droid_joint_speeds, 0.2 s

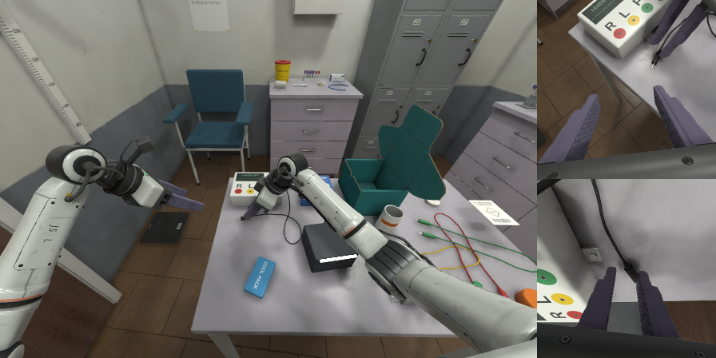R joints 40 14 -29 78 -134 82 150, 593 -75 33, 27 43 -86, -85 53 1, 28. L joints 45 20 -26 94 -127 91 -18, 579 91 153, 34 -48 -81, -82 -57 0, 70. Torso joints 374. Base. Camera 152 -22 553, 74 -20 -65, -26 -96 0

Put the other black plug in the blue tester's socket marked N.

[0.26, -0.02, -0.07, -0.44, 0.39, 0.10, -0.80, 0.78, 0.00, 0.00, 0.00, 0.00, 0.00, 0.00, 0.00, 0.45, 0.000, 0.000, 0.000, 0.00]
